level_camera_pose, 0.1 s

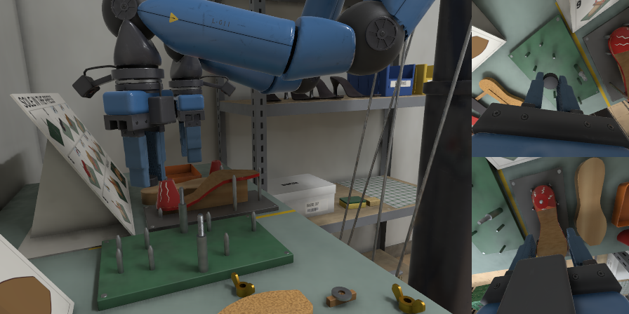R -99 133 656, 1 100 0, -33 0 94, 59. L -134 122 450, 0 100 0, 41 0 91, 26. Base. Camera 1083, -1 21 98, 100 3 0
R475533414501600500467500594059 L467531363500600500541500591026 B500500500

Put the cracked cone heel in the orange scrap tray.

R467533410500600500465500594059 L467531354500600500540500592000
